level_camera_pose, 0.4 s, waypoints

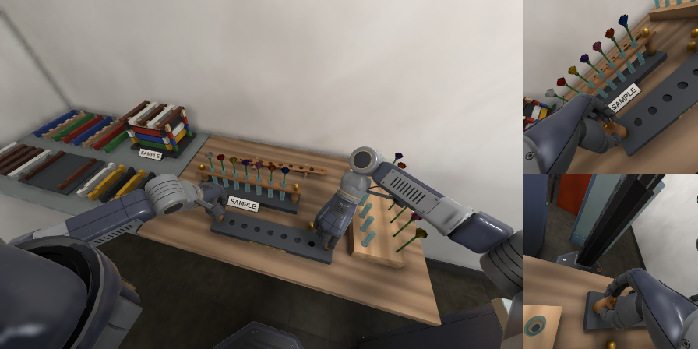R 196 547 262, 0 100 -1, -64 -1 -77, 19, tips 16 28 125, 24 63 126, 6 63 126, -10 41 66, -21 39 60. L -140 547 358, 0 100 0, -40 0 -92, 19, tips 14 -29 125, 24 -63 126, 6 -65 126, -10 -41 66, -21 -39 59. Base. Camera 632, 0 73 68, 100 0 0
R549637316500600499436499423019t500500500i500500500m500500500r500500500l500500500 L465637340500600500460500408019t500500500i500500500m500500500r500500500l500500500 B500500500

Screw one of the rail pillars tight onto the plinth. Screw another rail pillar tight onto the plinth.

R549637315501600500431500428004t500509498i499497499m500496498r500500497l500500497 L465637340500600500455500410004t502490497i499503499m500506498r500500497l500500497
